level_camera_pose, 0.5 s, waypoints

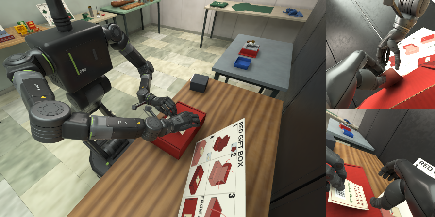R 106 560 449, 40 85 34, 81 -50 32, 60, tips 15 10 124, 21 84 125, 4 84 125, -12 85 122, -27 87 109. L 36 580 516, 67 47 -58, -35 88 31, 0, tips 15 -42 124, 21 -54 126, 5 -53 125, -12 -51 121, -28 -51 109. Base. Camera 712, -1 71 70, 100 1 0
R526640362540585534581450532060t500500500i500500500m500500500r500500500l500500500 L509645379567547442465588531000t500500500i500500500m500500500r500500500l500500500 B500500500

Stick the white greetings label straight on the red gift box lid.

R526640362540585534580450532060l499500500 L507650380567547442465588531000t500491497i500505498m500504498
